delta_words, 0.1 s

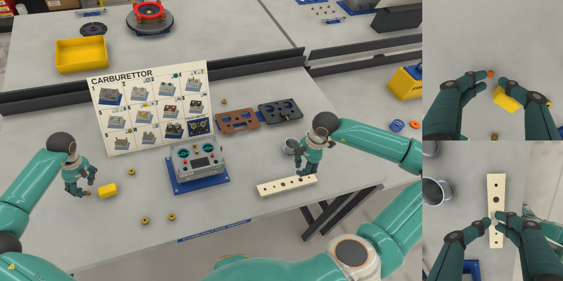R 357 835 521, 0 100 0, 33 0 -94, 5, tips 0 -11 145, 12 12 146, -12 11 147. L -371 887 455, -1 100 -1, 51 1 86, 19, tips 0 19 145, 12 -17 146, -12 -18 146. Base. Camera 932, 5 80 60, 100 -6 0

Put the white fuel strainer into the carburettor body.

R left 50 up 29 near 2 ccw 5 close 5t500503499i500497499m500497499 L right 0 close 1t500500500i500500500m500500500
